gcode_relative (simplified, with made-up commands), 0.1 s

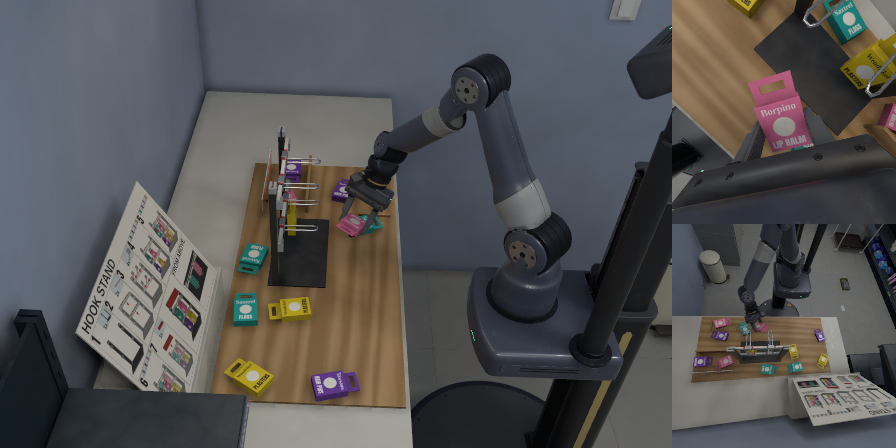R 449 -232 105, 36 22 -90, 85 -48 22, 55. Base. Camera 498 1147 1277, 0 -76 -65, -100 -2 3

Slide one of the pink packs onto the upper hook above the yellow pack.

G91 G1 X4.9 Y-3.3 Z11.1 A4.5 B-5.4 C-4.6 S53.1
